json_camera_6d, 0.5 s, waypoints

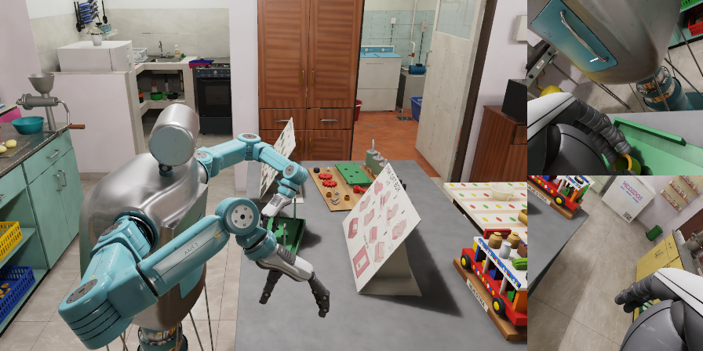R 58 253 834, 1 91 41, 98 8 -20, 96, tips 15 -12 123, 21 106 124, 4 106 125. L 24 196 1483, -3 91 42, 68 -29 67, 16, tips 16 -30 124, 24 -60 126, 7 -62 125. Base. Camera 854, -1 -91 -41
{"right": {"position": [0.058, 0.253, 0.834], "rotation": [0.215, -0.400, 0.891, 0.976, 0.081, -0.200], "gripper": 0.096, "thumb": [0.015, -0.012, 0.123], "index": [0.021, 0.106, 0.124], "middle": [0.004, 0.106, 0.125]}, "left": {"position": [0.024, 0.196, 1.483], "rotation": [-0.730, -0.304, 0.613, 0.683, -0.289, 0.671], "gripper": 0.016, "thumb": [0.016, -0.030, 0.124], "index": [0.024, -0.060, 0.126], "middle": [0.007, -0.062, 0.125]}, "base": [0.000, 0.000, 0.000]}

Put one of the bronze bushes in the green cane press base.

{"right": {"position": [0.057, 0.253, 0.834], "rotation": [0.216, -0.400, 0.891, 0.976, 0.080, -0.200], "gripper": 0.096, "thumb": [0.015, -0.012, 0.123], "index": [0.021, 0.106, 0.124], "middle": [0.004, 0.106, 0.125]}, "left": {"position": [0.025, 0.201, 1.486], "rotation": [-0.729, -0.301, 0.614, 0.684, -0.318, 0.656], "gripper": 0.002, "thumb": [0.016, -0.041, 0.121], "index": [0.023, -0.054, 0.124], "middle": [0.006, -0.057, 0.123]}, "base": [0.000, 0.000, 0.000]}
